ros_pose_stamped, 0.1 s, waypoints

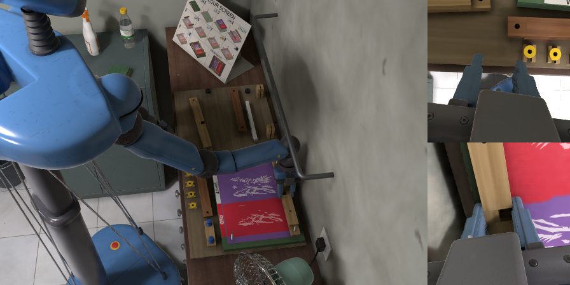R 538 -496 53, -16 -20 -97, -79 62 0, 34. L 371 -75 106, 40 -40 -82, -71 -71 0, 40. Base. Camera -343 -992 1547, 45 45 -77, 71 -71 0
right_pose: {position: {x: 0.5380, y: -0.4961, z: 0.0526}, orientation: {x: 0.434, y: -0.892, z: 0.056, w: 0.118}}
right_gripper: {position: 0.0337}
left_pose: {position: {x: 0.3705, y: -0.0745, z: 0.1063}, orientation: {x: 0.882, y: -0.364, z: 0.276, w: 0.114}}
left_gripper: {position: 0.0402}
base: {forward: 0.0000, left: 0.0000, turn_left: 0.000}

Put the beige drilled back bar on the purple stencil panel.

right_pose: {position: {x: 0.5372, y: -0.4959, z: 0.0541}, orientation: {x: 0.437, y: -0.890, z: 0.059, w: 0.115}}
right_gripper: {position: 0.0477}
left_pose: {position: {x: 0.3706, y: -0.0738, z: 0.1069}, orientation: {x: 0.882, y: -0.364, z: 0.276, w: 0.114}}
base: {forward: -0.0001, left: -0.0002, turn_left: 0.000}
